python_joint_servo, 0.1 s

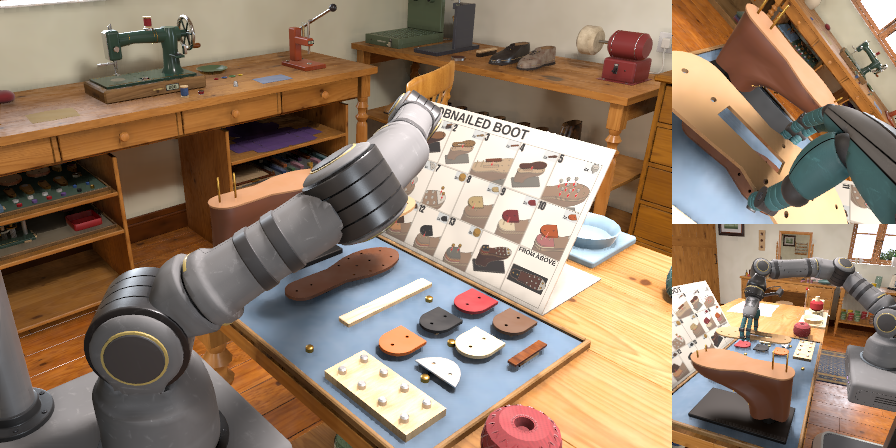R joints 36 58 77 79 -24 64 -62, 514 167 161, 1 0 -100, 0 100 0, 64, tips 13 1 105, 17 76 105, 3 80 105. Torso joints 501. Base. Camera -140 -553 609, 58 69 -43, 76 -64 -1
arm.servo_j([0.631, 1.010, 1.346, 1.372, -0.419, 1.126, -1.075])
arm.gripper.move(0.064)
arm.move_thumb(0.013, 0.001, 0.105)
arm.move_index(0.017, 0.076, 0.105)
arm.move_middle(0.003, 0.080, 0.105)
torso.move(0.501)
base.move(0.000, 0.000, 0.000)

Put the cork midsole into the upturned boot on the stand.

arm.servo_j([0.513, 0.913, 1.379, 1.269, -0.376, 1.201, -0.960])
arm.gripper.move(0.049)
arm.move_thumb(0.013, 0.015, 0.105)
arm.move_index(0.017, 0.067, 0.105)
arm.move_middle(0.003, 0.075, 0.105)
